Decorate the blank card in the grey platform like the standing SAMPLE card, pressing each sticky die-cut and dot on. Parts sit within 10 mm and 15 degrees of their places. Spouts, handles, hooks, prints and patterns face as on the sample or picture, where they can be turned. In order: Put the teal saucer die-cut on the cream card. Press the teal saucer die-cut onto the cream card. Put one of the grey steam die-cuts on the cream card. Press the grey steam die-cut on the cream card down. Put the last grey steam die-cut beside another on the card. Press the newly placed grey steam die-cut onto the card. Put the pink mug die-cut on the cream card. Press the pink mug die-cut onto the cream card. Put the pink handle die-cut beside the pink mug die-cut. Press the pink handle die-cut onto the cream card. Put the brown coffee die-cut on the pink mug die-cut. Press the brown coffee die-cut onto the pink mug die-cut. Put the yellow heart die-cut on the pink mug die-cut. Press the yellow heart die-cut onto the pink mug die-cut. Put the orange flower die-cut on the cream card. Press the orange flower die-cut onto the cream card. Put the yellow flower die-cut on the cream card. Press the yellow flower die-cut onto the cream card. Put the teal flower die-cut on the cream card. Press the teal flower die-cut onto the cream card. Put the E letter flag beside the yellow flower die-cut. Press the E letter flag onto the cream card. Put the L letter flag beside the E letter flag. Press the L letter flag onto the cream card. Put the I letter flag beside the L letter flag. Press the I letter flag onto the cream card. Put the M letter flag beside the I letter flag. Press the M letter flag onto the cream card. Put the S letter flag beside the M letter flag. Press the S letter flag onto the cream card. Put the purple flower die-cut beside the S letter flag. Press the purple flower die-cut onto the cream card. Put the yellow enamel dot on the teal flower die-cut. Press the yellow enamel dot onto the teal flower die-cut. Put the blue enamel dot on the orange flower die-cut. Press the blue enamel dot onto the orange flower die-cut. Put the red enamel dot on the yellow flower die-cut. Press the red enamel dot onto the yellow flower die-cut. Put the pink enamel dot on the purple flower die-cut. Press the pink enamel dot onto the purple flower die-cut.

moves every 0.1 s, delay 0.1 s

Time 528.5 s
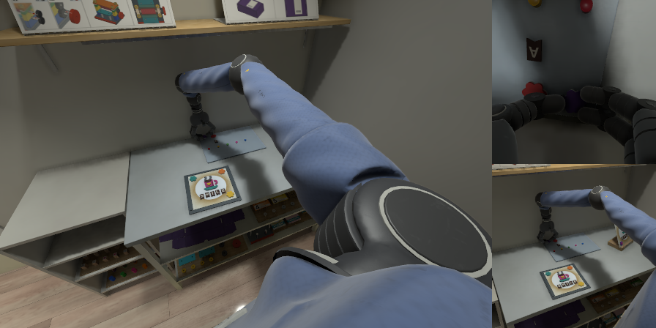C543 R438668488504600506410506457017t500477659i515517660m485516661e507549404

R503481468
R504487458499500500500
R505493450e530492505
R505497447498501501500e529494504
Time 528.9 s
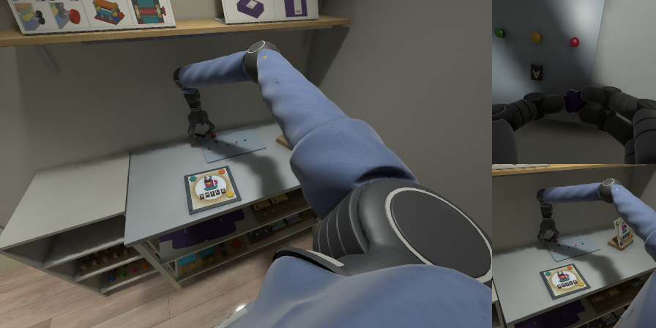C543 R439661476503600507410506457018t500477659i515518660m485517660e520541407

R505498447e526497503
R505499446e523498502
R505498446498500500500
R505499446
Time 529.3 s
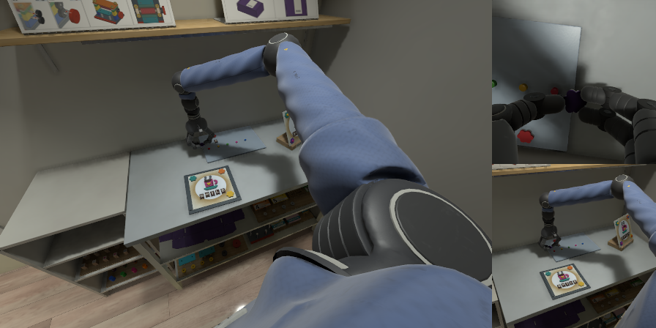C543 R441660454502600506410505458018t500477659i515518660m485517660e535537408

R505499446498501500500
R505499446
R506500446498501500500e511501500
R505499446
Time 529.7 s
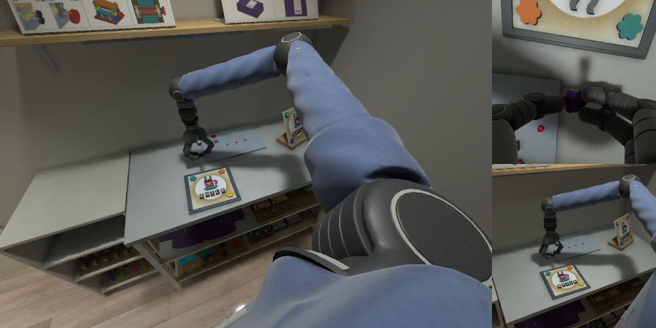C543 R444660431502600505409504458018t500477659i515518660m485517660e543537409

R504498446498500500500
R504499447
R505500447498501500500e504503501
R505499446498501501500e501502500
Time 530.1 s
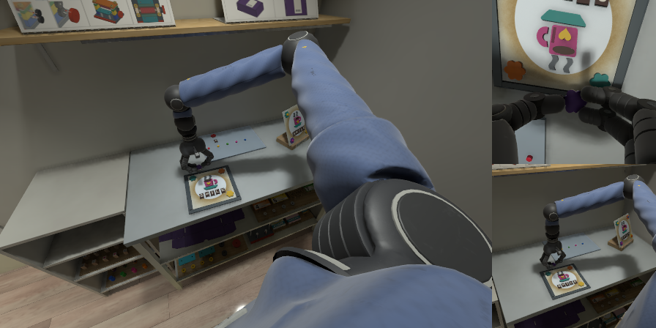C543 R446659408501600504409503459018t500477659i515518660m485517660e546537409

R504498446e496492499
R505500447498500500500e490487498
R505500449e490493499
R504503455e493503501
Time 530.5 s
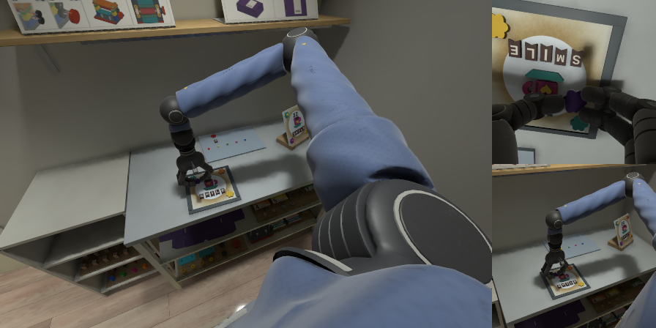C543 R448660385500600502409501459018t500477659i515518661m485517660e544533409

R503507462498500500500e492507501
R503511473
R502512483
R501508491
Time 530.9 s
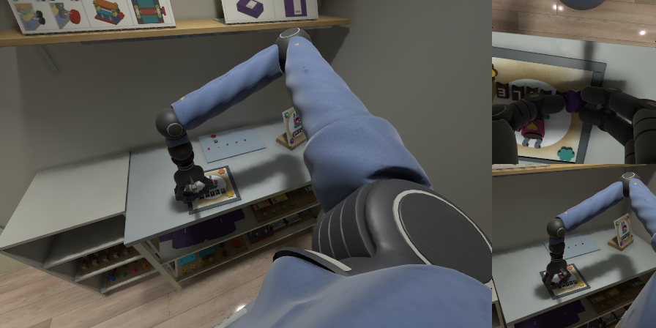C543 R450664369500600501409501459018t500477659i515518661m485517660e540535409

hold
hold
hold
R499503499500502501500
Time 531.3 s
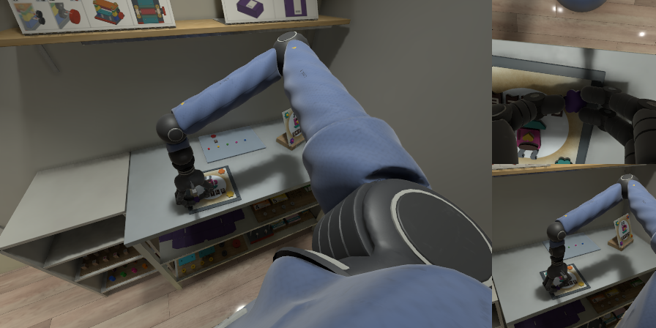C543 R450666367500600500409500459018t500477659i515518661m485517660e539537409

R499507498500504501500
R500509498
R500508498
R500505499
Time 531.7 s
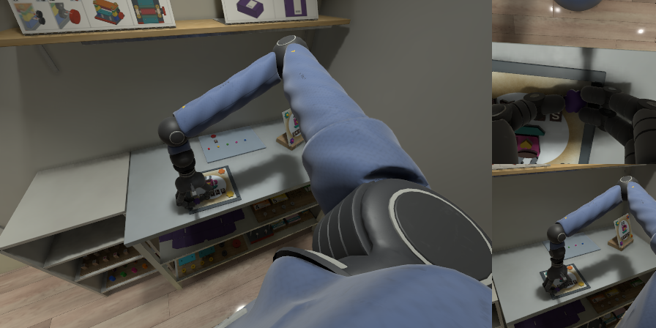C543 R450669367500600500407500463018t500477659i515518661m485517660e539539409

R499502499t500502500m500499500
Rt500501500i500499500
Rt500499500i500501500m500501500
R500499499t500498499i500502500m500503500
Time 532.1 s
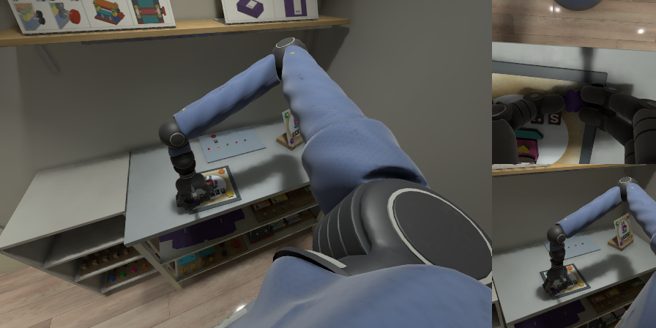C543 R450671367500600500407500463019t500476659i515518661m485517661e539540410

Rt500497499i500504500m500504500
Rt500496499i500504500m500505500
Rt500498500i500508500m500508500
Ri500507500m500508500
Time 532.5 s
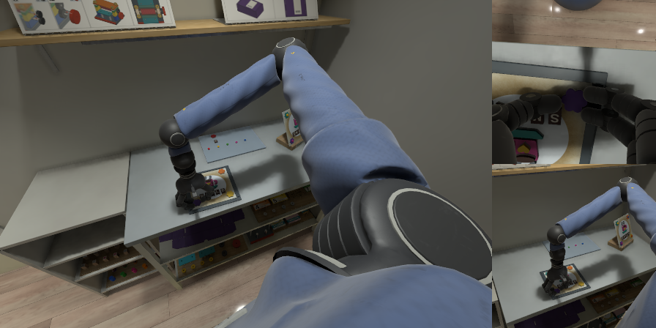C543 R450671367499600500407499463027t500472658i515521660m485521660e539540410

Rt500501500i500506500m500507500
hold
hold
Ri500501500
Rm500500501
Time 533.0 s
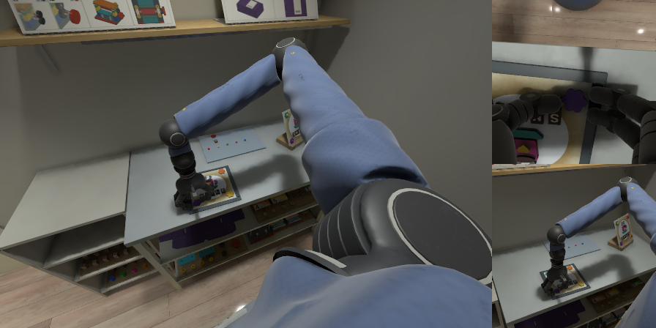C543 R450671367499600500407499463033t500473658i515528660m485528660e539540410

hold
Ri500499500m500499500
Ri500498500m500499500
R500494499m500498500
R498490498
R488491493499500502500i500499500e498497500
R479497490498500504500m500499500e494502500
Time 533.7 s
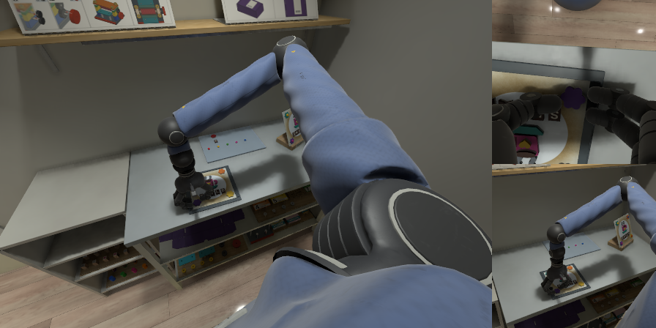C543 R449668367499600500407499463031t500473658i515526660m485526660e539539409

R483501492
R494504496
R500505499500500501500
R501505499
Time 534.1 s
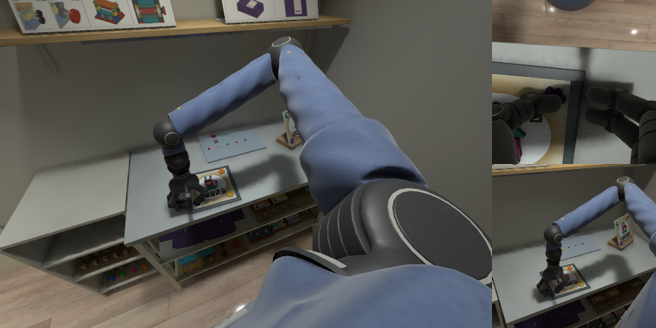C543 R444669364496600498407496463030t500473658i515526660m485526660e536540409

R501503499
R500502498
Rt500499502
hold
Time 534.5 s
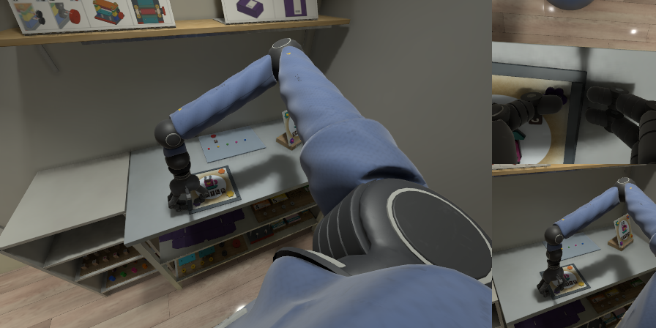C543 R444670364496600498407495463030t500474657i515526660m485526660e536541410

R500500499t500499503
R500493501
R501484504t500502502i500496500m500496500
R503478513t500501499i500499500m500499500
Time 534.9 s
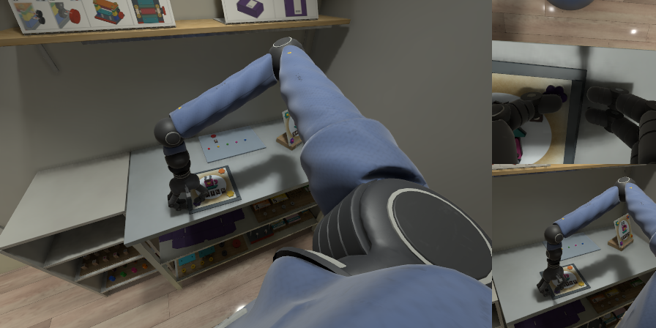C543 R444668365496600498407495463030t500473660i515525660m485526660e536540409

R504477524t500502499i500499500m500499500e520486499
R506484535t500500499
R507490543500500499500t500501499i500499500m500499500
R508496548
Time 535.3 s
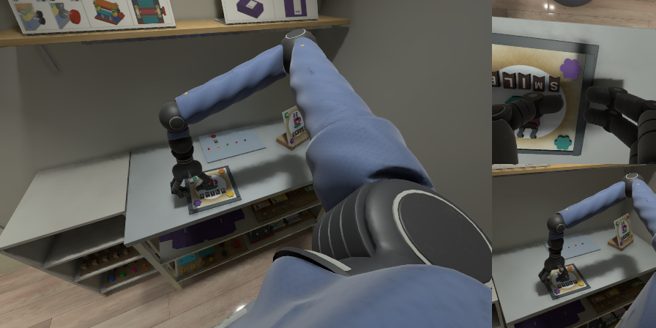C543 R446661378495600498407495463027t500475658i515524660m485524660e544535409

R508498550501500499500t500502500i500497500m500497500e516498499
R508499548t500501500i500499500m500499500
R508497549t500502500i500498500m500498500
R508498548501500499500t500501500i500499500m500499500
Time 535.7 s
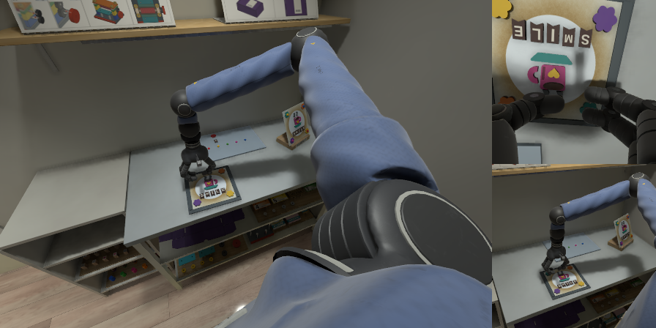C543 R449660400497600498407496462023t500476658i515522660m485522660e552534409

R508499549e505500500
R508499549e503499500
R508498549e501500500
R508499548
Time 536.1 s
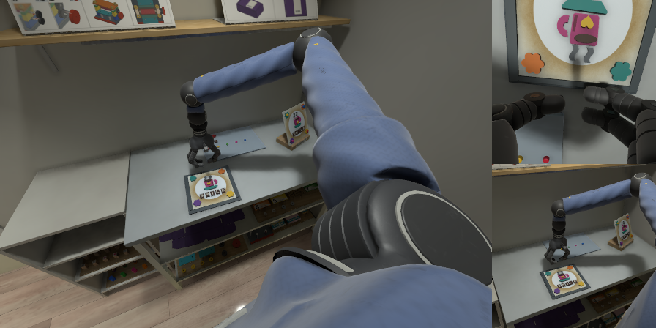C543 R453661422498600498407497462021t500477658i515521660m485521660e555534408

R508498549502500499500
R509498548
R508499549
R509500548e486502501
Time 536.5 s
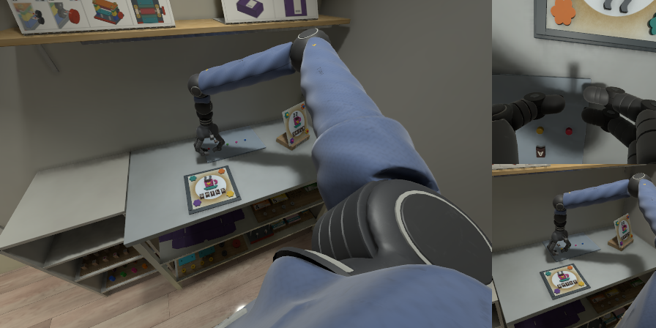C543 R457660444498600499407498462021t500477658i515521660m485521660e554535408

R508500547501500499500
R506501541
R505505534
R504510523502500500500
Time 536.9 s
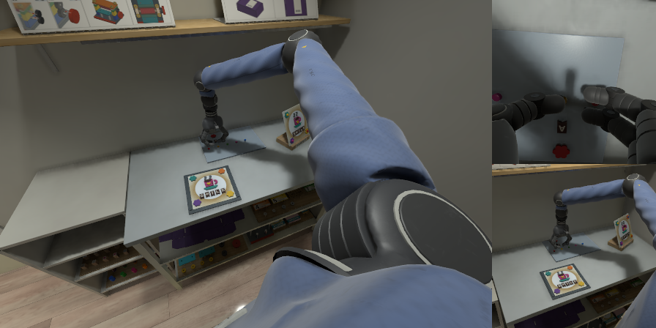C543 R460662464499600498407499462021t500477658i515521660m485521660e548536409

R502512513
R501507505
R500501500
hold
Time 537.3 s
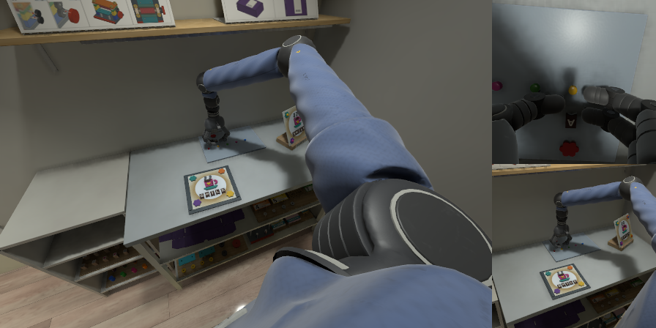C543 R461666469499600499407499462021t500477658i515521660m485521660e545539409

hold
R500503499
R500508500500500499500
R500510500
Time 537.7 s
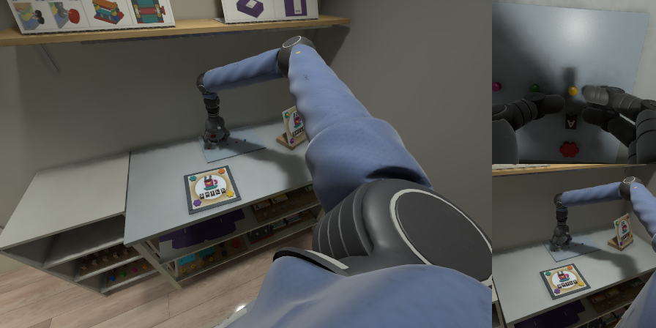C543 R461667470500600500407500462021t500477658i515521660m485521660e544539409

R499508499
R500505498
R500502498
hold
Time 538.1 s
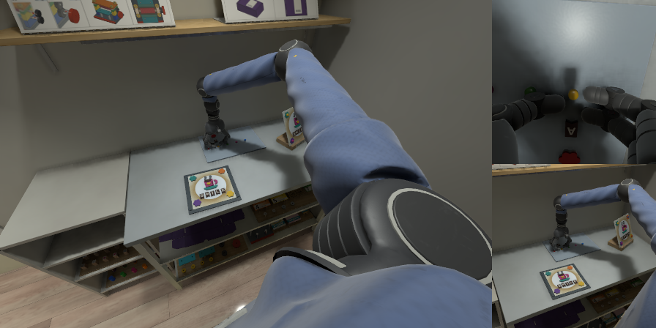C543 R461671470500600500407500462021t500477658i515521660m485521660e543542409

hold
Rt500503500i500496500m500496500
Rt500504500
Rt500504500i500495500m500495500
Rt500504500i500495500m500495500
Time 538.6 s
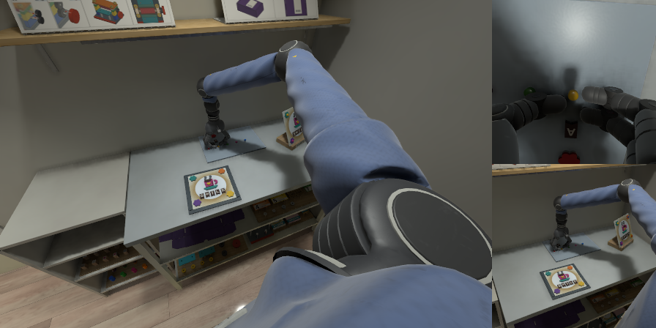C543 R461671470500600500407500462016t500480658i515518660m485518660e543542409

Ri500495500m500496500
Rt500503500i500495500m500495500
Rt500503500i500495500m500495500
Rt500499500i500500501m500495500
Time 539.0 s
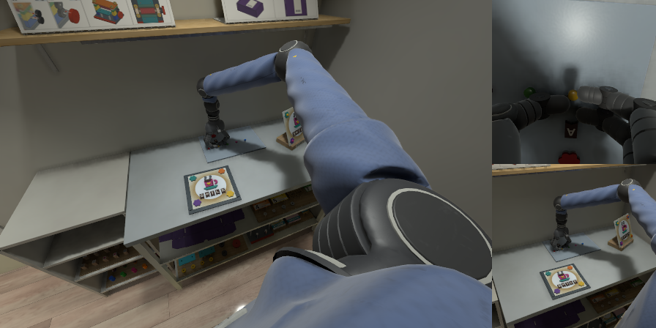C543 R461671470500600500407500462007t500483658i515513660m485513660e543542409

Rm500495500
Rt500502499i500498499m500501500
Rt500503499i500497498m500501499
Rt500504499m500501499
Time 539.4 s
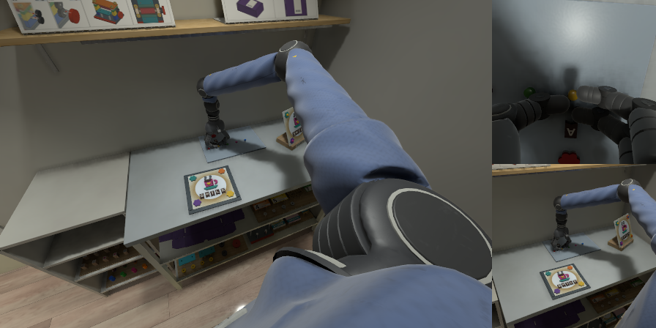C543 R461671470500600500407500462005t500484658i515512661m485509660e543542409

Rm500499500
R500497498i500496498m500499500
R500496498
R500494499
R500493499
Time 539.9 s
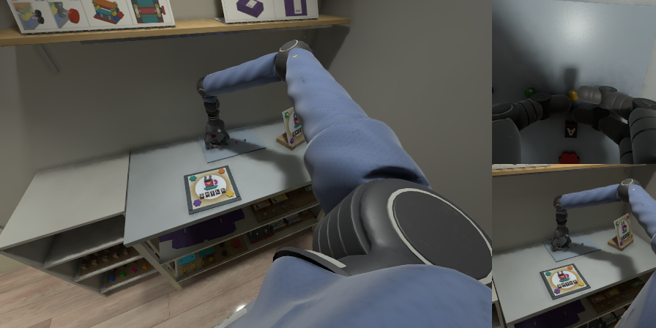C543 R461671470500600500407500462004t500484659i515513661m485509659e543542409

hold
hold
hold
R499489496e497494499
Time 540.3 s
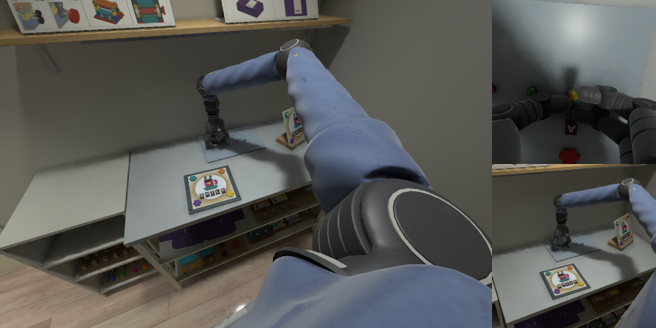C543 R461670470500600500407500462004t500484659i515513661m485509659e543541409

R497480491e500490499
R493476480e503490499
R489479469500501500500t500502499i500496499
R485487458
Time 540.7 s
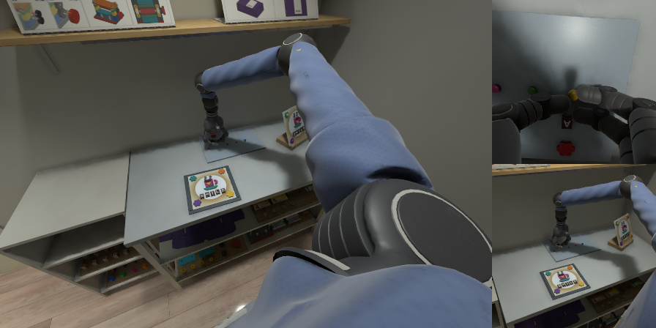C543 R459664466500600500408500462004t500484659i515513661m485509659e545537409

R482493452500501500500
R481497449500501499500e496499500
R480498448i500497498m500501500e493499500
R479498446499501500500e492500500
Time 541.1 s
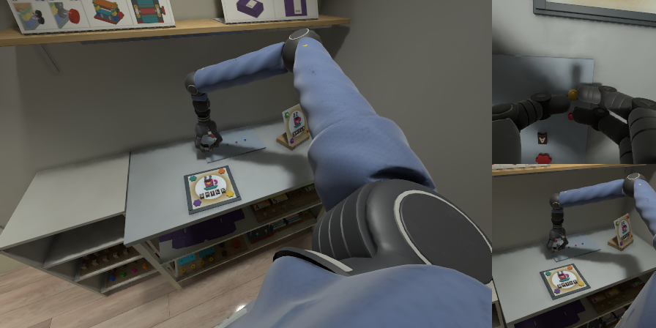C543 R452660446500600501407500464004t500484659i515513661m485509659e547535409

R481498447e490501500
R481498448499501500500
R481499449
R483501453500501500500
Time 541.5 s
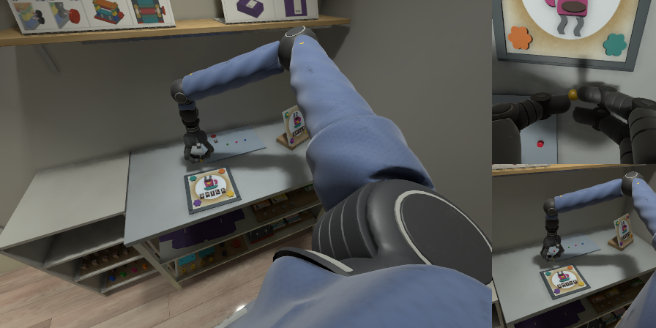C543 R444660424500600501406500465005t500484659i515513661m485509659e544534409

R485504460e484504500
R489507470499501500500
R493509479
R497506490
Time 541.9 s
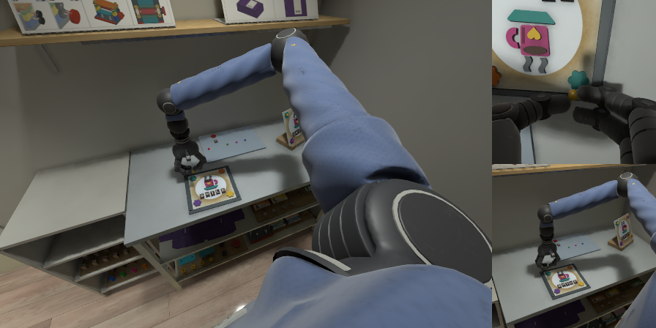C543 R437662407500600501406501467005t500484659i515513661m485509659e537535409

R499501496
hold
hold
R501503501
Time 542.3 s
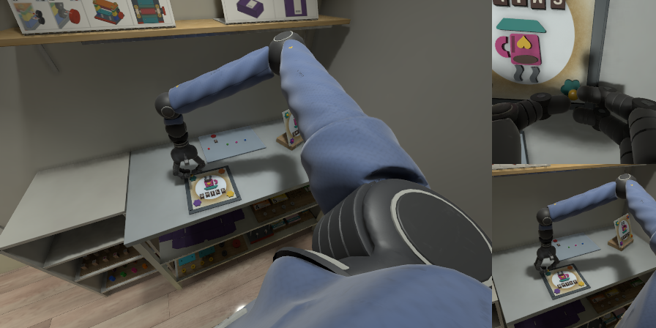C543 R436664404500600500406500467005t500484659i515513661m485509659e536536409

R501508503
R501509502
R500508500
R500505499
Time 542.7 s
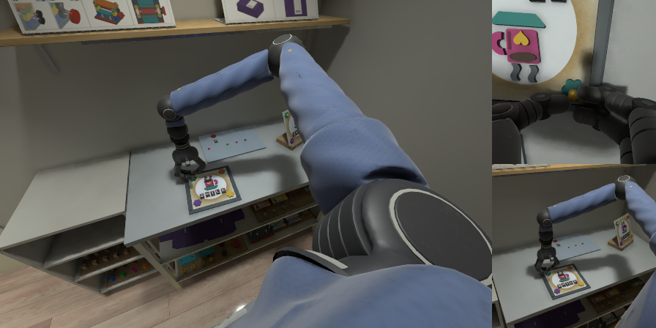C543 R437668405500600500406500467005t500484659i515513661m485509659e536538409

R500502498i500498499
R500500498t500501500i500499500
Rt500499500i500501500m500501500
Rt500497500i500502500m500503500
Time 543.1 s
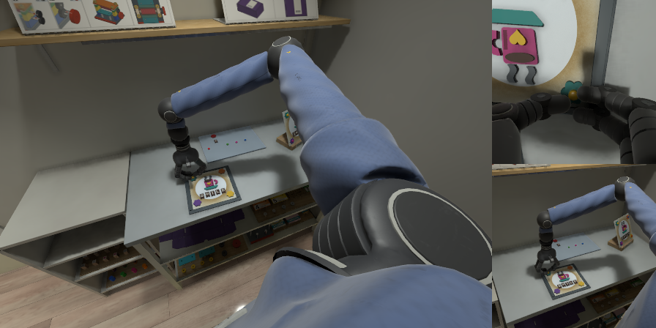C543 R437670405500600500406500467005t500484659i515513661m485509659e536540409

Rt500496500i500504500m500504500
Rt500498500i500504500m500506501
Ri500503499
Ri500501499
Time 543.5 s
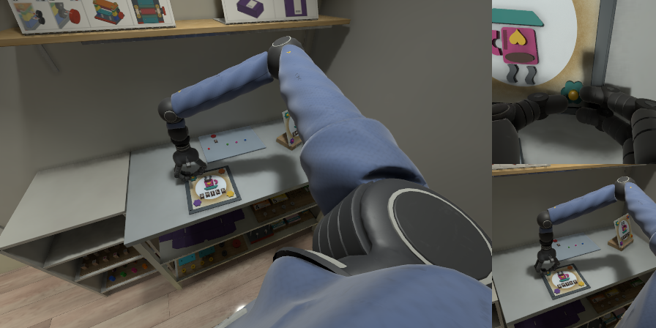C543 R437670405500600500406500467012t500481659i515517661m485514660e536540409

Rm500502500
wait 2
R500492499
R499487498500500501500
R495490493499500503500
